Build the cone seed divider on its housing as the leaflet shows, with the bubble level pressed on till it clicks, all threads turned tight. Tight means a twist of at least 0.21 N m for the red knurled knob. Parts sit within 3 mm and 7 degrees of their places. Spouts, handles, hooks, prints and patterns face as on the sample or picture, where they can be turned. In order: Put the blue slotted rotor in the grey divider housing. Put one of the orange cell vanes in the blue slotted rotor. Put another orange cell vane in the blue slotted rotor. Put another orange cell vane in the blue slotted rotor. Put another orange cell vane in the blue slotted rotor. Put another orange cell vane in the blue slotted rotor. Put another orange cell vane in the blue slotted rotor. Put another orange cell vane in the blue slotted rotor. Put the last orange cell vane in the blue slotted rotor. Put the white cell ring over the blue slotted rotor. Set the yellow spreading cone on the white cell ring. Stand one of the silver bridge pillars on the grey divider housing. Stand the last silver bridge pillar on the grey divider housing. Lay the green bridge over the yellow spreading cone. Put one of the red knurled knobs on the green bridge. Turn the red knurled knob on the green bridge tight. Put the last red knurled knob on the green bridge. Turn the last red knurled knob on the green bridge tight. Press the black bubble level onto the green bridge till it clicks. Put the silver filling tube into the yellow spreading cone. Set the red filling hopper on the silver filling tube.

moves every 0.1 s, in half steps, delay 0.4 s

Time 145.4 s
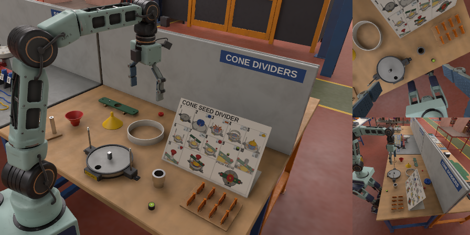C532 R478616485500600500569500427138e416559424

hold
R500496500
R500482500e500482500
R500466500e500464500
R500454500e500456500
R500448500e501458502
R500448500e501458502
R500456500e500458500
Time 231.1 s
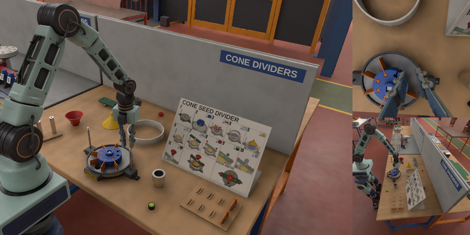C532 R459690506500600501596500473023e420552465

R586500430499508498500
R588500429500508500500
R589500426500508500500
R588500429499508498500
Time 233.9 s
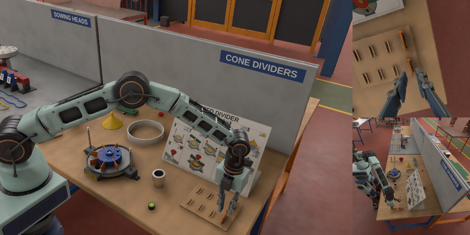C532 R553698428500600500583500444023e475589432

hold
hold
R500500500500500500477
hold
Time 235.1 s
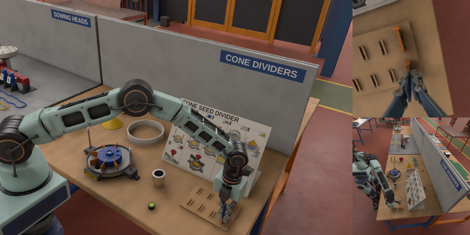C532 R553708428500600500583500444002e477594431

R454454551499476498500
R440474565499468498500
R432486571499464498500
R432490571500464500500
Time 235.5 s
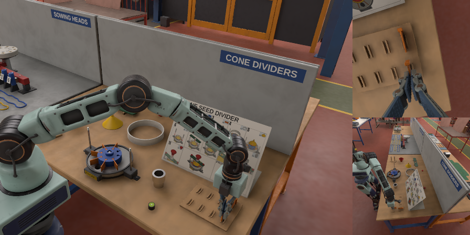C532 R552701430501600500585500447002e473586433

R431490573497462499500
R433490572497464499500e457462536
R433492572499464498500
R434492570499464498500
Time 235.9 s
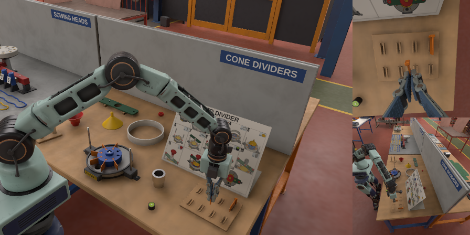C532 R540695442503600500594498466002e467575438

R433492572497464499500
R434492574497464499500
R433492572497464499500
R433490572497464499500
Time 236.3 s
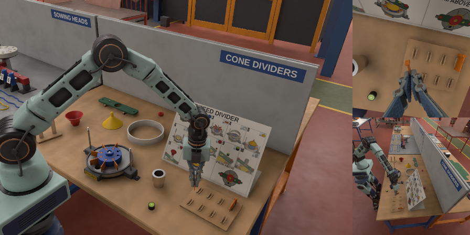C532 R524693460505600500600495496002e455565446

R431492573497464499500
R433492572497464499500
R434492570497464499500
R433490572497462499500
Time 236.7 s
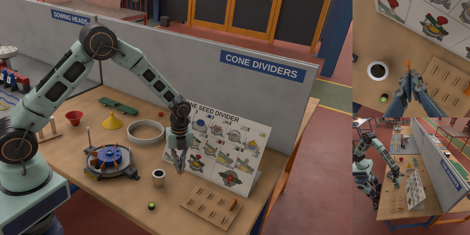C532 R511692473506600499598494520002e448560450

R433492572497464499500
R434492570497466499500
R432492566496464497500
R432492557495464498500
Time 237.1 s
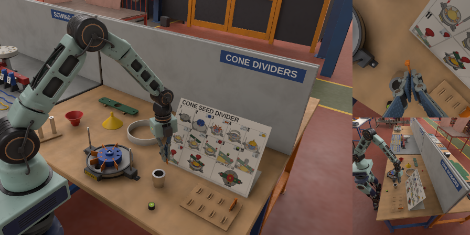C532 R496690489508600499589494546002e440557455

R434492547495464498500
R437492535497464499500
R437492522497464499500e464486504
R437492504495464498500e463484498
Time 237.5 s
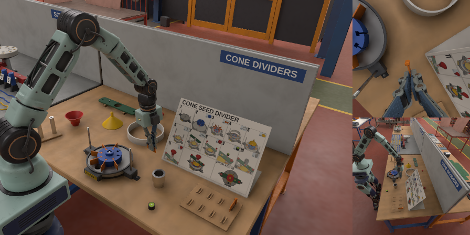C532 R482688504510599498573494568002e433555460

R440490482495464498500
R441494462496466500500
R450510451496470500500
R459528451496474500500
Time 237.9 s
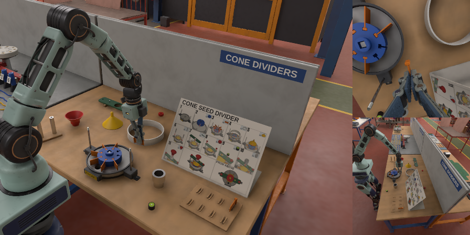C532 R467686512512599498551495586002e425553463

R477534467496484500500
R494530487
R499520498
R500510500
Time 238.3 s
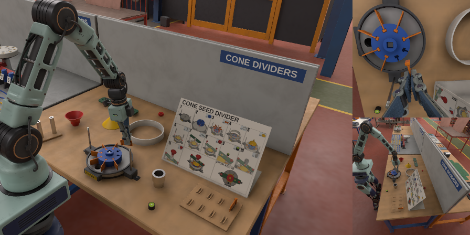C532 R455686505514599498528498596002e419548458

hold
hold
hold
hold
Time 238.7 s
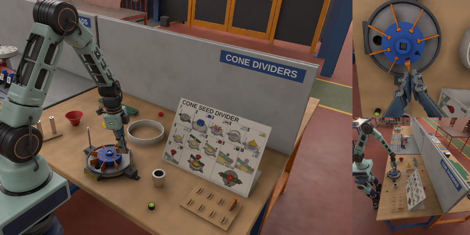C532 R452692501514599497521500598002e419549460

R500508500
R500514500
R501516502
R502512499
R502510499501500506500
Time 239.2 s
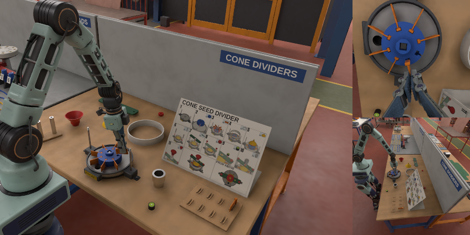C532 R452692501514599497521500598002e419549461

R504510498502500513500
R506510499504498518500
R504512500505500520500
R502522499504500513500
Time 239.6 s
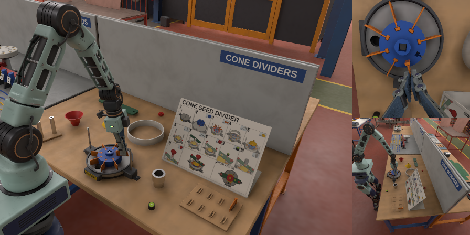C532 R452696501514599497521500598002e420551463

R502528499
R500526500
R500518500500500500500
hold
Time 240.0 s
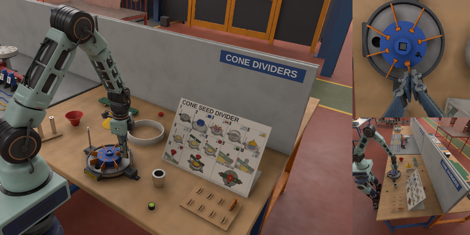C532 R453698500501600500521500598002e430553459

R500502500
hold
hold
R500502500500500500517
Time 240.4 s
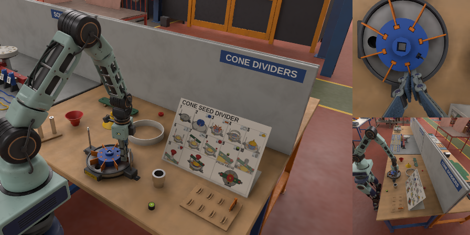C532 R453703500500600500521500598002e434557461

hold
hold
hold
hold
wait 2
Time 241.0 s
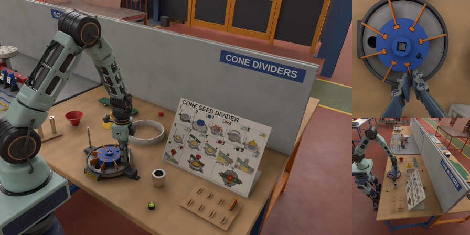C532 R453703500500600500521500598014e434557461

hold
R500488500
R501472502
R507452505500504500500
R517442512500508500500
R539454530498520501500
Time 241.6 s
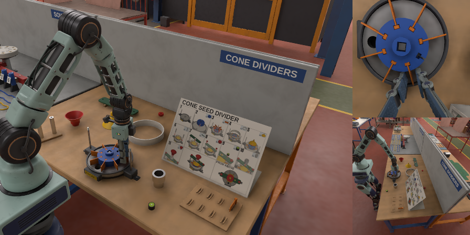C532 R453702500500600500521500598023e434556461

R563472547498530501500
R575488550500536500500
R575498539500536500500
R577500525502538499500
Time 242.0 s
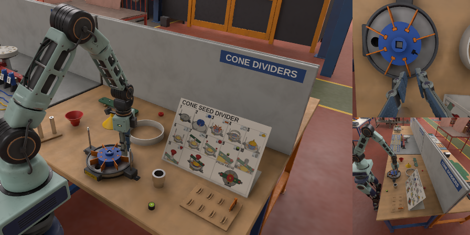C532 R456693502501600501525499597023e431552456

R577500512502538499500
R574500497502538499500
R573500485500536500500
R574500473499536498500e521516501
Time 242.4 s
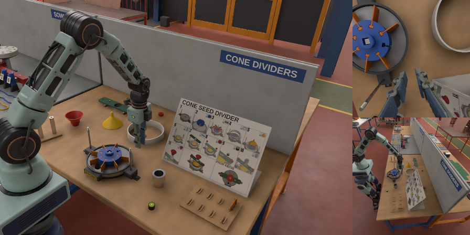C532 R474690512500600500553500585023e438559461

R573500463499538498500e520512495
R571500450502536499500e524510486
R571500441502536499500
R573500436500538500500
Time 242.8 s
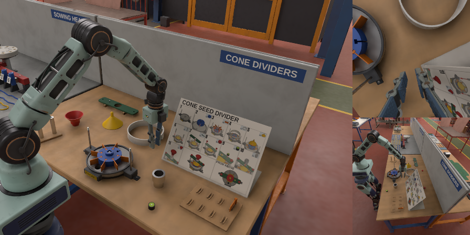C532 R488690511499600500572501570023e442562461

R571500435500536500500
R570500433499536498500
R573498431499538498500
R572500434500538500500
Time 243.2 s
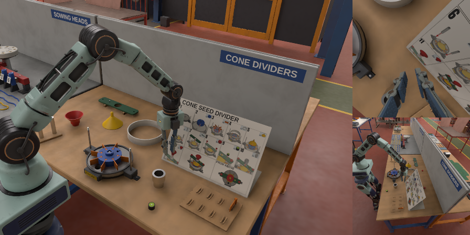C532 R505690498500600500590500544023e449566458

R571502435500536500500
R571500435499536498500
R572500432499536498500
R571500435500536500500
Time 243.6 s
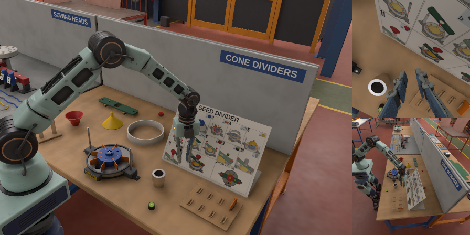C532 R519690485500600500598500520023e454568454

R572500434500536500500
R571500435499538498500
R570500433499538498500
R571500435501536497500
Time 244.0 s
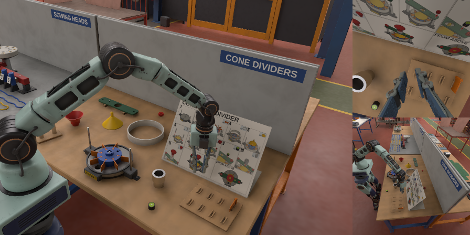C532 R535690471500600500600500493023e462574449

R571504435501536497500
R563518441500532500500
R555532449500528500500
R534536470499516498500
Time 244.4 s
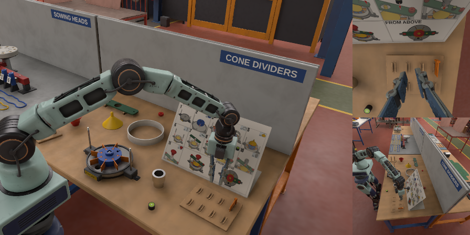C532 R550690456499600500594500465023e470584443

R514528489499506498500
R504514498
hold
R501500502
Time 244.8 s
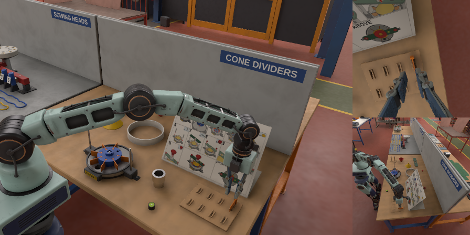C532 R563695444499600500583501445023e479603435

hold
hold
hold
R500510500
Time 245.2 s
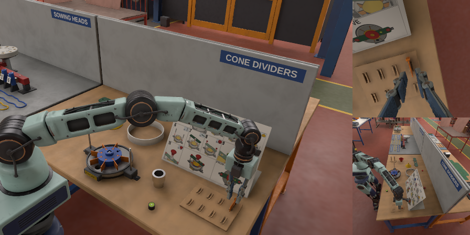C532 R564697443500600500583500444023e480605435

R500524500502502499500
R500540500
R499546498
R498538501
R500522500
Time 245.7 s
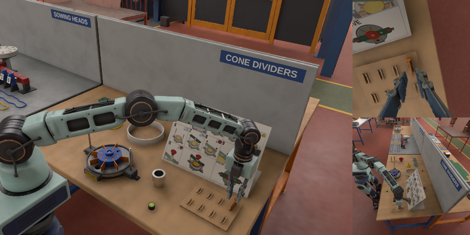C532 R564699444500600500583500444023e480605435

R500510500
hold
hold
R500500500500500500477
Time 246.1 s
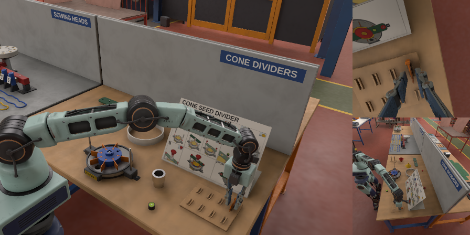C532 R564707444500600501583500444023e481610435

hold
R500500500
hold
hold
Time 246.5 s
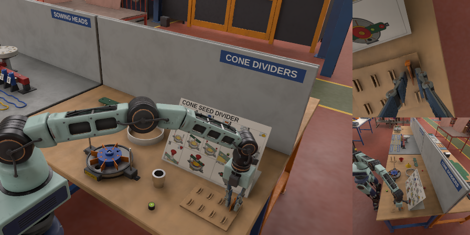C532 R564708444500600501583500444023e481610435

hold
hold
hold
R500486500
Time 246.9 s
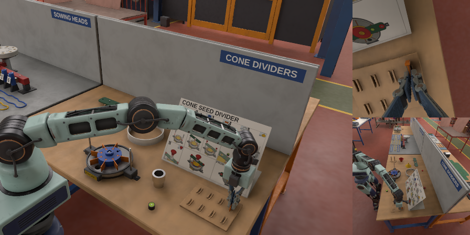C532 R564708444500600501583500444002e481610435

R498470501500498500500
R486452509500490500500
R472446516500482500500
R460454524499472498500
R450476529499466498500
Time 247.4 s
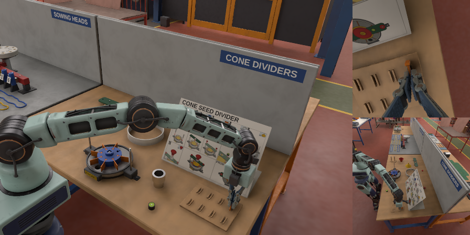C532 R564706444500600501583500444002e481609435

R445490533500464500500
R446494535500462500500e470446517
R447494532502462499500e469450515
R446494535502462499500
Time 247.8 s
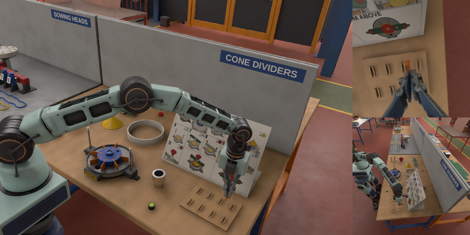C532 R557696447502600501591499458002e476595437

R447492532500464500500
R447492532499464498500
R447494532499462498500
R445494533499462498500
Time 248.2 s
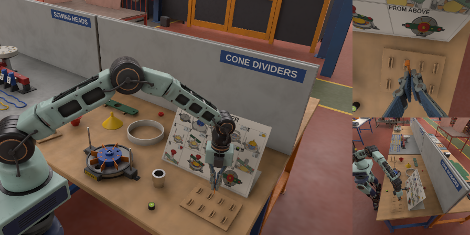C532 R545695455503600502599498485002e469582441

R445494533499462498500
R445494533500462500500
R447494532500464500500
R447494532499464498500
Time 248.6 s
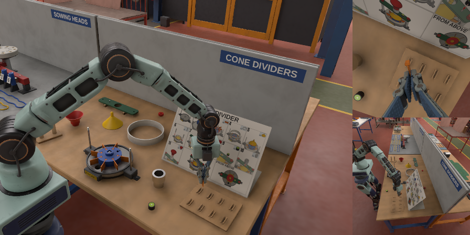C532 R534693462504600502599496513002e463573442

R446492535499462498500
R448492534499462498500
R447494532499464498500
R447494532499464498500
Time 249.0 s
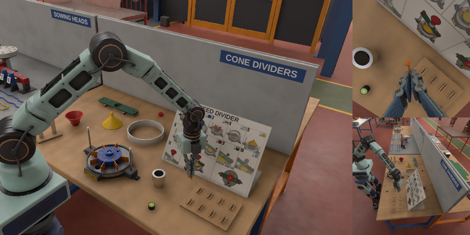C532 R520692470505600503590494543002e456564443

R445494533499462498500
R445494533499462498500
R447494532499464498500
R445494533499464498500
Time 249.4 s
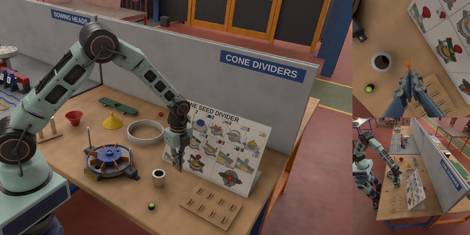C532 R510691476506600504577493564002e451560443

R445494533499462498500
R447494532499462498500
R449494532498464496500
R446494535498464496500
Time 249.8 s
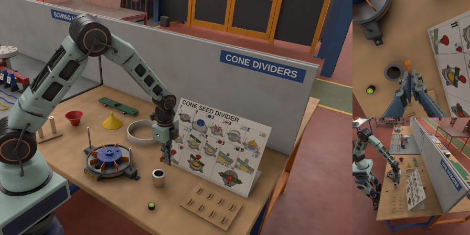C532 R498689483507600505556492583002e446556444

R445494533498464496500
R445494533498462496500
R449494532498462496500
R447494532498462496500
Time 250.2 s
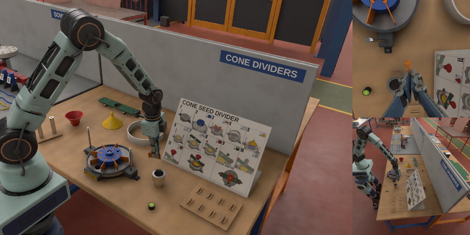C532 R487688490508600506530492595002e441553445

R445494533496464497500
R446494535496464497500
R445494533496462497500
R447494532498462496500
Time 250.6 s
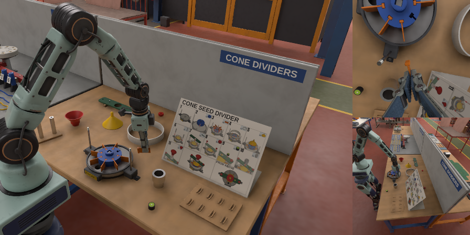C532 R473687498510599507499493600002e434550447

R447494532498464496500
R447498532498464496500
R452512530498466496500e483504524
R459526524498472496500
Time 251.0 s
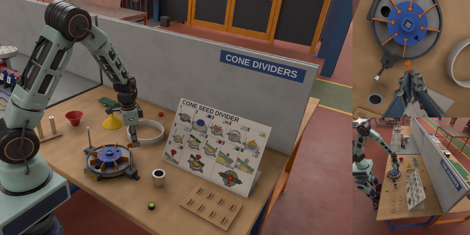C532 R462685506511599507471496596002e430548450

R473532518499482498500
R490530507
R500520500
R500510500500500500500
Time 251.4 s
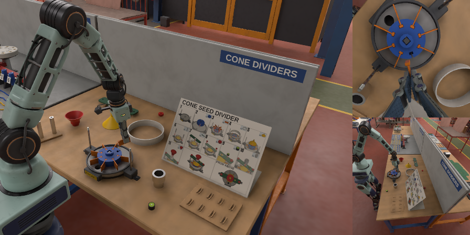C532 R451688512512599508448499585002e426549455

R500504500
hold
hold
hold
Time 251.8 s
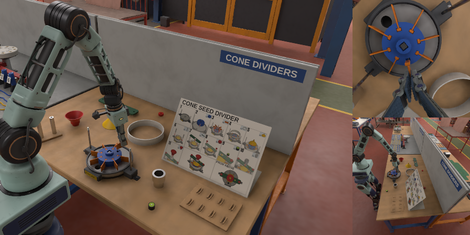C532 R450692513511599508446499584002e427551458

R500506500
R500514500
R500516500498500501500
R500514500
R501510502495500504500
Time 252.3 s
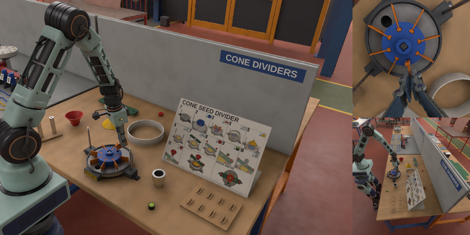C532 R450693513512599508445499584002e427551459

R503510501494500510500
R505512502490500516500
R505514502490500516500
R503522501494500512500
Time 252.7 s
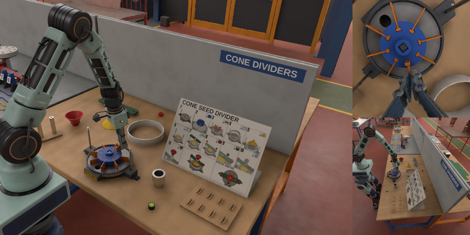C532 R450696513510599507445500584002e429554461

R500528500498500505500
R500526500
R500518500
hold
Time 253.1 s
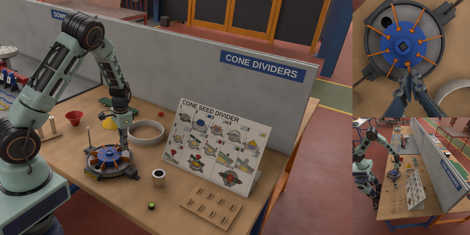C532 R451698513501600500445500584002e437558461

R500502500
hold
hold
R500502500500500500517
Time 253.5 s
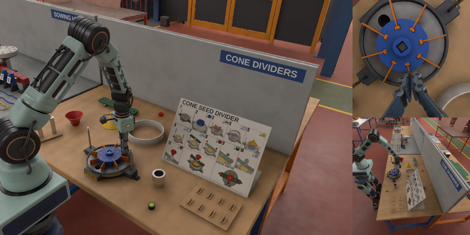C532 R451703513499600500445500584002e440562463

hold
hold
hold
hold
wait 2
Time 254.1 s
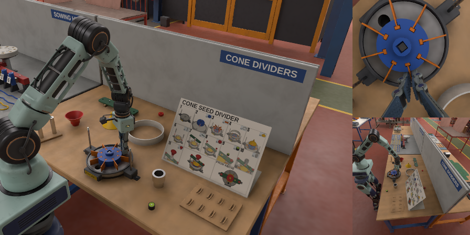C532 R451703513499600500446500584010e440562463

hold
R500486500
R501470502500502500505
R503452507500506500500
R507444514498512501500
R510458526498522501500
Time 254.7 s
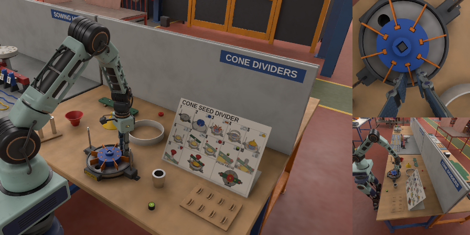C532 R451703513499600500445500584023e440562463

R516480537500534500500
R518496542499538498500
R517498545499538498500
R519500544500538500500
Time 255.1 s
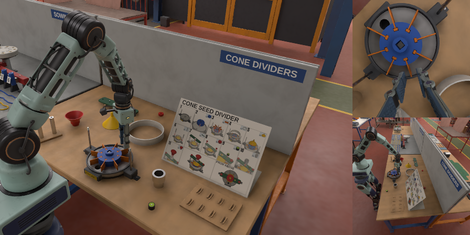C532 R452693516499600500451500587028e437558459

R518500542502538499500
R519500544502538499500
R516500543502538499500
R518500542499538498500
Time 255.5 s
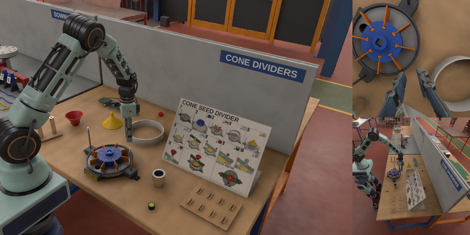C532 R456691526499600499481501598028e437561465

R518502542499538498500
R517512540502536499500
R515522535502530499500
R510528522502520499500
